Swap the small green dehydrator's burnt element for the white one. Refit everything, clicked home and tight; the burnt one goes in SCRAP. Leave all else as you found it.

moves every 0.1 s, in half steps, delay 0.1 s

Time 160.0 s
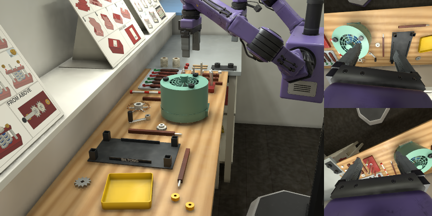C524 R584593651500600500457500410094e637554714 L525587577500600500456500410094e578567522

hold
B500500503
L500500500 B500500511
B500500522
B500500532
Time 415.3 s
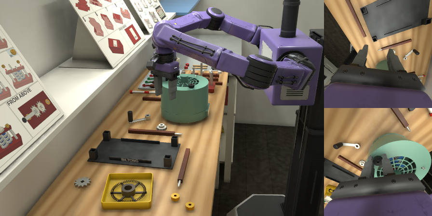C524 R500631625500600500588499548025e560575683 L499618543500600500425500567055e569582500

R501500496499626502500
R501500496499626502500
R501500496500626500500
R501500498500626500500
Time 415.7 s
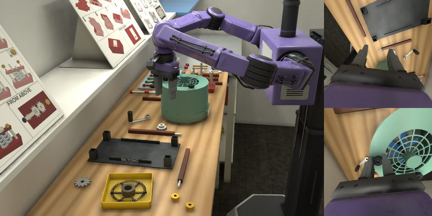C524 R500631625500600500594500467025e560575683 L499618543500600500425500567055e569582500

R501500498500618500500
R499500497500580500500
R499500497500536500500
hold
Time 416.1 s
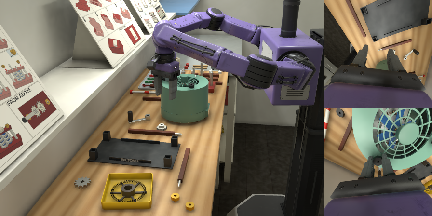C524 R500631625500600500555500416025e560575684 L499617543500600500425500567055e569582500

hold
hold
R499500497502500501513
hold
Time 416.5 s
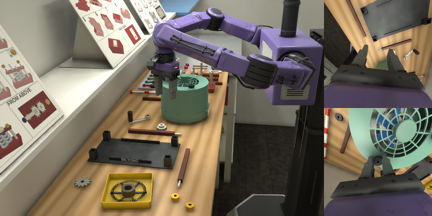C524 R500631624501600500553499415038e560575683 L499617543500600500425500567055e569582500

hold
hold
R501498503499474502500
R501498503499430502500
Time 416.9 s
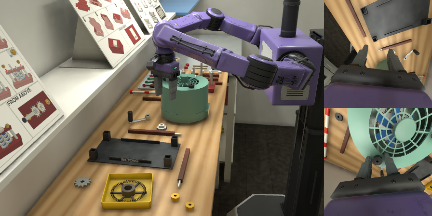C524 R500631624500600500557500418038e560575683 L499618543500600500425500567055e569582500

R500498500500394500500
R500500500500378500500
R501500498500374500500
R500500500500374500500
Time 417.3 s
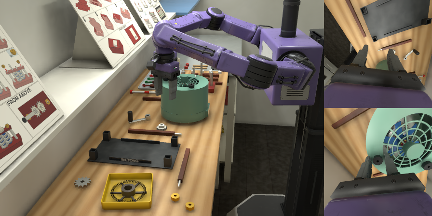C524 R500631624500600500598500479038e560575684 L499618543500600500425500567055e569582500

R500500500500374500500
R499500502500374500500
R500500500500374500500
R500500500500374500500
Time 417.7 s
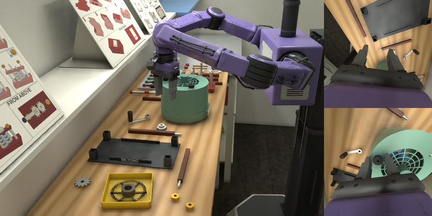C524 R500631624500600500581500559038e560574683 L499618543500600500425500567055e569582500

R500500500500374500500
R500500500500374500500
R502500501500374500500
R502500501500374500500
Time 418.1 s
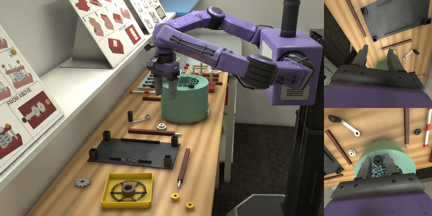C524 R500631624500600500511500599038e560574683 L499618543500600500425500567055e569582500

R500498500500374500500
R500498500500374500500
R500500500500374500500
R500500500500374500500
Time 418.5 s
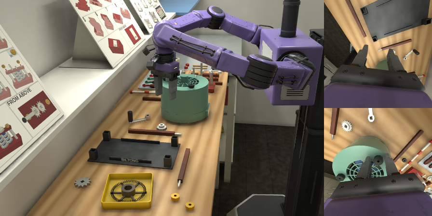C524 R500631624500600500433500574038e560573682 L499618543500600500425500567055e569582500

R500500500500374500500
R500500500498374499500
R502500501498374499500
R500500500500374500500
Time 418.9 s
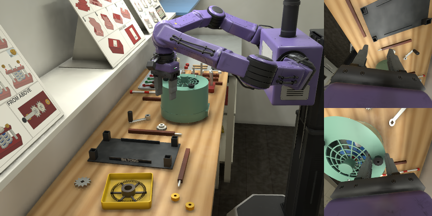C524 R500631624500600500400500500038e560573682 L499618543500600500425500567055e569582500

R500500500500374500500
R500500500500374500500
R500500500500398500500
R499500502500444500500
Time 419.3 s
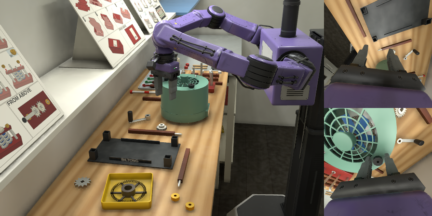C524 R500631624500600500430500429038e560573682 L499618543500600500425500567055e569582500

R499500502500480500462
hold
hold
hold
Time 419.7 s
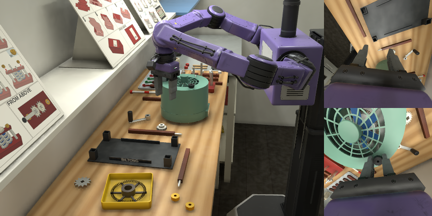C524 R500631624500600500437500423026e560573682 L499618543500600500425500567055e569582500

R500500500500526500500
R500500500500570500500
R500500500500608500500
R500500500500624500500
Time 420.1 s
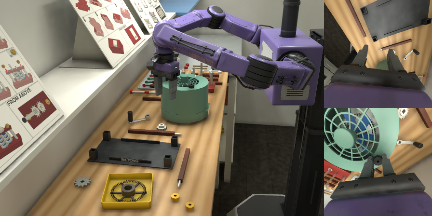C524 R500631624500600500412500452026e560573682 L499618543500600500425500567055e569582500

R500500500500626500500
R500500500500626500500
R500500500500626500500
R500500500500626500500
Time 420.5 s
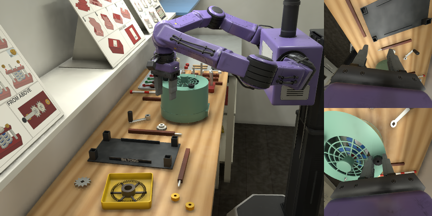C524 R500631624500600500406500533026e560573683 L499618543500600500425500567055e569582500

R500500500500626500500
R501500498500626500500
R501500498500626500500
R503500499500626500500
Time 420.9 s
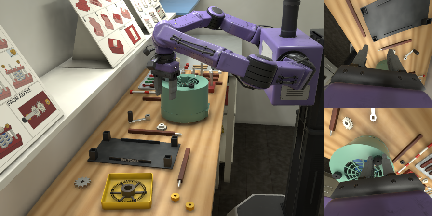C524 R500631624500600500462500592026e560574683 L499618543500600500425500567055e569582500

R503500499500626500500
R503500499500626500500
R503500499500626500500
R501500498500626500500e501496496
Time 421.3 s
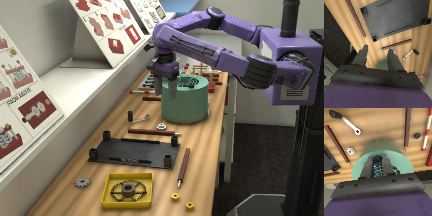C524 R500631625500600500543500590026e560575683 L499618543500600500425500567055e569582500

R501500498500626500500
R501500498500626500500
R501500498500626500500
R501500498500626500500
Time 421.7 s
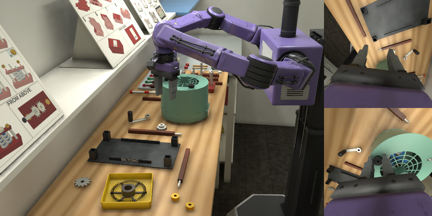C524 R500631625500600500596500529026e560574683 L499618543500600500425500567055e569582500

R501500498500626500500
R501500498500626500500
R501500498500626500500
R501500498500626500500
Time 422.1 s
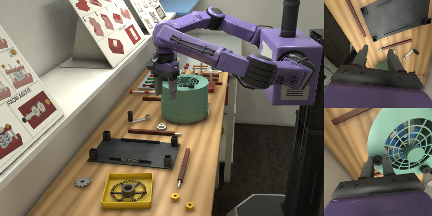C524 R500631625500600500585500448026e560575683 L499618543500600500425500567055e569582500

R501500498500600500500
R501500498500556500500
hold
hold
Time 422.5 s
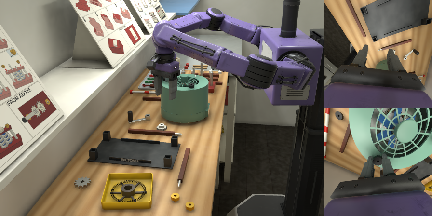C524 R500631625500600500554500416026e560575683 L499618543500600500425500567055e569582500

R501498498500500500500
R501498498500500500513
hold
hold
R500500500
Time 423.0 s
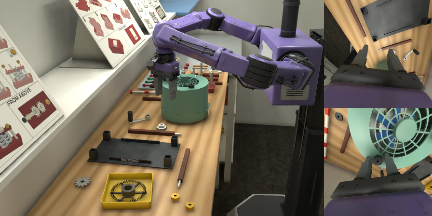C524 R500631624500600500553500415039e560575683 L499618543500600500425500567055e569582500

R499500502500492500500
R499500502500450500500
R502500501500406500500
R502500501500376500500
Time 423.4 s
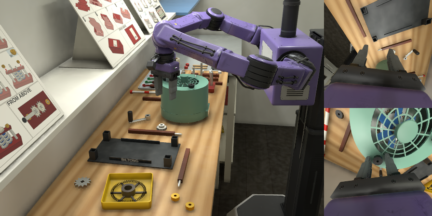C524 R500631624500600500569500427039e560575683 L499618543500600500425500567055e569582500

R500500500500368500500
R500500500500368500500
R500500500500368500500
R500500500500368500500
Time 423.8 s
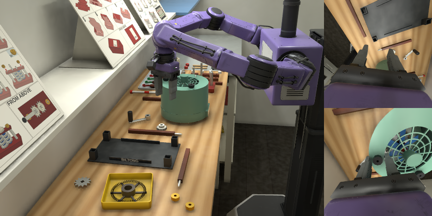C524 R500631624500600500600500505039e560575683 L499618543500600500425500567055e569582500

R500500500500368500500
R500500500500368500500
R500500500500366500500
R500498500500366500500
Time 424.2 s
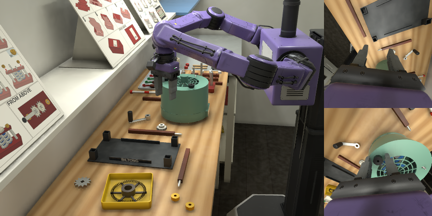C524 R500631624500600500560500580039e560574683 L499618543500600500425500567055e569582500

R500498500500368500500
R502500501500368500500
R502500501500368500500
R499500502500368500500
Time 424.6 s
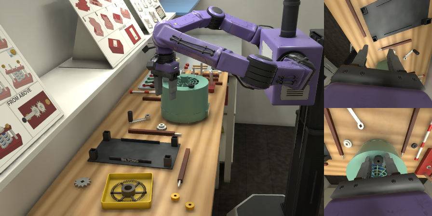C524 R500631624500600500476500597039e560574682 L499618543500600500425500567055e569582500

R499500502500368500500
R500500500500368500500
R500500500498368499500
R500498500498368499500
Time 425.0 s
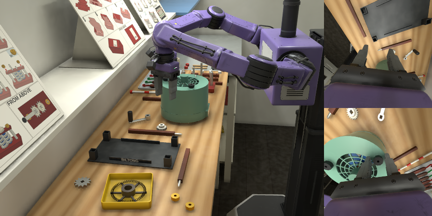C524 R500631624500600501410500544039e560573682 L499618543500600500425500567055e569582500

R500500500500376500500
R500500500500416500500
R500500500500462500461
hold
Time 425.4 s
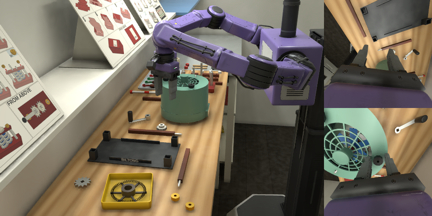C524 R500631624500600500403500476039e560573682 L499618543500600500425500567055e569582500

hold
hold
R500500500500508500500
R500500500500548500500
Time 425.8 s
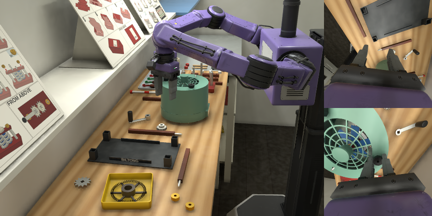C524 R500631624500600500403500475025e560573682 L499618543500600500425500567055e569582500

R500500500500592500500
R500500500500620500500
R502500501500628500500
R502500501500630500500
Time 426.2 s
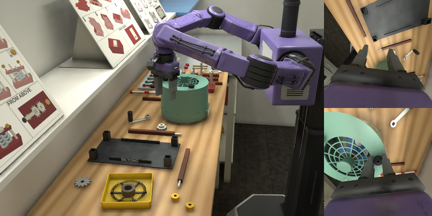C524 R500631624500600500406500534025e560573683 L499618543500600500425500567055e569582500

R502500501500630500500
R502500501500628500500
R502500501500628500500
R503500499500630500500
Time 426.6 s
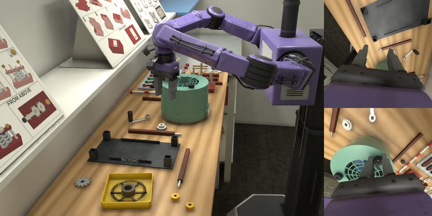C524 R500631624500600500464500593025e560574683 L499618543500600500425500567055e569582500

R503500499500630500500
R503500499500630500500
R503500499500628500500
R503500499500628500500
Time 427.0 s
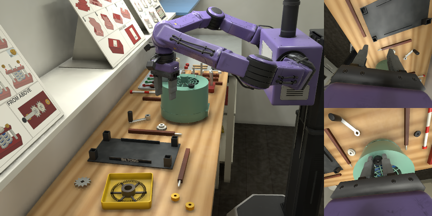C524 R500631625500600500548500588025e560575683 L499618543500600500425500567055e569582500

R503500499500628500500
R503500499499630502500e500496500
R501500498499630502500
R501500498499630502500
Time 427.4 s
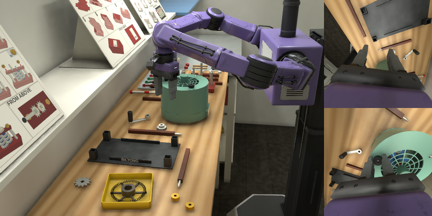C524 R500631625500600500598500522025e560574683 L499618543500600500425500567055e569582500

R501500498500630500500
R501500498500630500500
R501500498500624500500
R501500498500586500500
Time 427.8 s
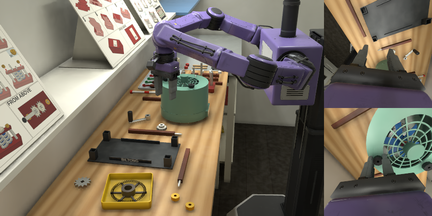C524 R500631624500600500581500442026e560575683 L499618543500600500425500567055e569582500

hold
hold
hold
R502500501500502500500
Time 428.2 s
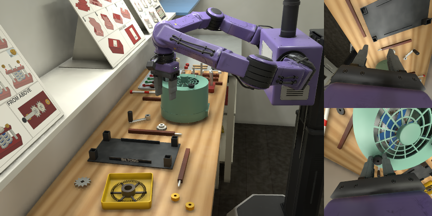C524 R500631624500600500563500422026e560575683 L499618543500600500425500567055e569582500

hold
hold
R502500501500500500514
hold
hold
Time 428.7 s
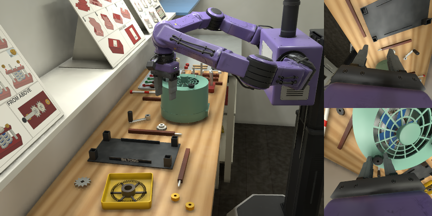C524 R500631624500600500563500422040e560575683 L499618543500600500425500567055e569582500

R500498500
R501484504500494500500
R502460513500484500500
R507452541500468500500
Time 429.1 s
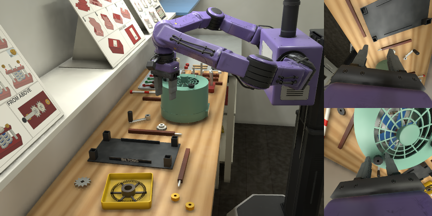C524 R500628625500600500566500425040e560574684 L499618543500600500425500567055e569582500

R513466577500450500500
R518494606500440500500
R520518619500438500500
R521542615501438498500
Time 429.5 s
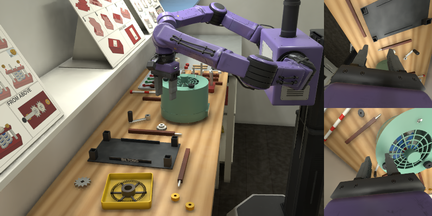C524 R503625643499600500588500453040e566571699 L499618543500600500425500567055e569582500

R522562601501438498500
R523582584501440498500
R522596569500442500500
R521606560500444500500
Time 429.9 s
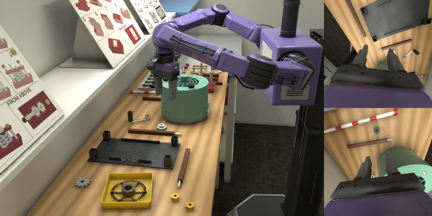C524 R507640660500600499600500491040e571577714 L499618543500600500425500567055e569582500

R517608555502446501500
R515602548502452501500
R511588540500458500500
R507562528500470500500
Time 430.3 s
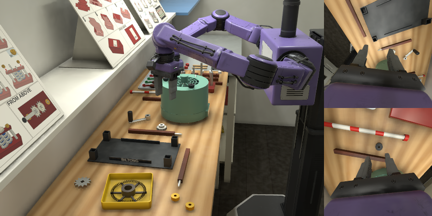C524 R510659669500600500597500524040e574585720 L499618543500600500425500567055e569582500

R504532514500484500500
hold
hold
hold
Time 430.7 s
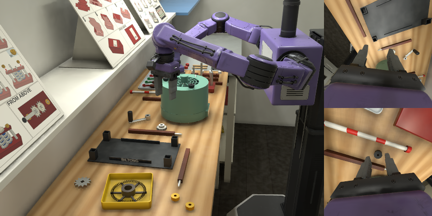C524 R511663671500600500595500531040e574587721 L499618543500600500425500567055e569582500

hold
R499514502
R499530502
R499542502
R500542500
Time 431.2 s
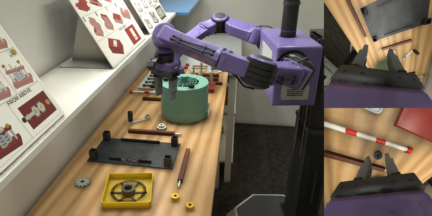C524 R510667671500600500595500531040e574589721 L499618543500600500425500567055e569582500

R500530500
R500514500500500500460
hold
hold
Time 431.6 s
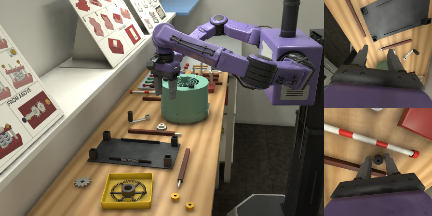C524 R510672671500600500595500531026e573590721 L499618543500600500425500567055e569582500

hold
R502496501500498500500
R502474501500492500500
R503448499500480500500
R504436495500444500500
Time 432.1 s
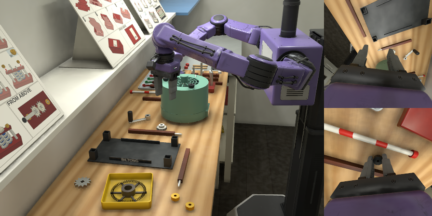C524 R511669671500600500594500534026e574588721 L499618543500600500425500567055e569582500

R510438491500406500500
R514442484500382500500
R517444481500376500500
R520446479500376500500
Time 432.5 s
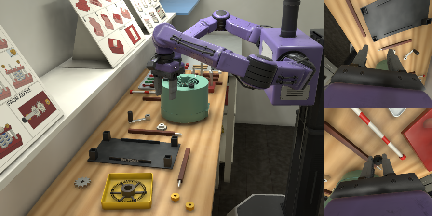C524 R512657669500600500557500582026e576582721 L499618543500600500425500567055e569582500

R523448476500376500500
R524448474500374500500
R524448473500374500500
R524450473500374500500
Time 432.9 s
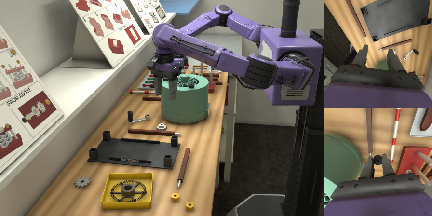C524 R517647665500600500478500597026e578576720 L499618543500600500425500567055e569582500

R524450473500376500500
R527452471501376498500
R525452471501376498500
R526454467501374498500
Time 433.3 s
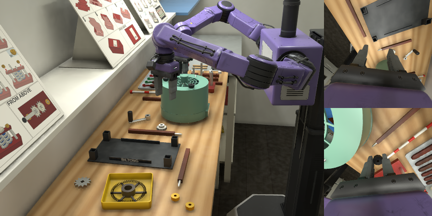C524 R521637659500600500413500549026e580570719 L499618543500600500425500567055e569582500

R525456464500374500500
R526460462500376500500
R525462460500376500500
R524466455500376500500
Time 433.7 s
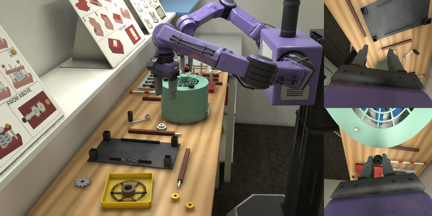C524 R526629652499600500405500469026e580566716 L499618543500600500425500567055e569582500

R525468454501374498500
R524470451501374498500
R522472450501376498500
R522474448498378499500
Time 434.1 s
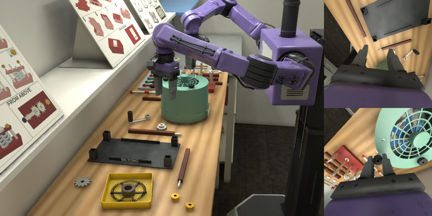C524 R531623643500600500459500409026e579562711 L499618543500600500425500567055e569582500

R521476452498386499500
R515484469500424500500
R507492487500466500500
hold
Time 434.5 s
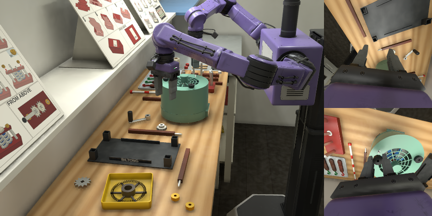C524 R534619635500600500521500402026e578560707 L499618543500600500425500567055e569582500

hold
hold
hold
R500518500
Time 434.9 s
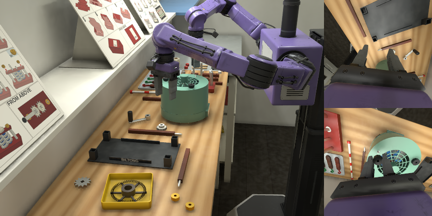C524 R534619636500600500522500402026e578560707 L499618543500600500425500567055e569582500

R500534500
R500544500
R502542501
R502536501
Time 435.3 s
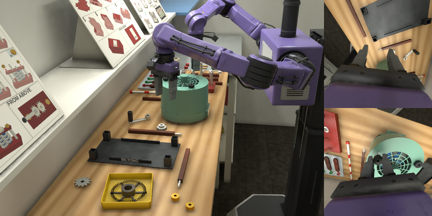C524 R534625635500600500522500402026e576563708 L499618543500600500425500567055e569582500

R501528498
R501518498
hold
R500502500
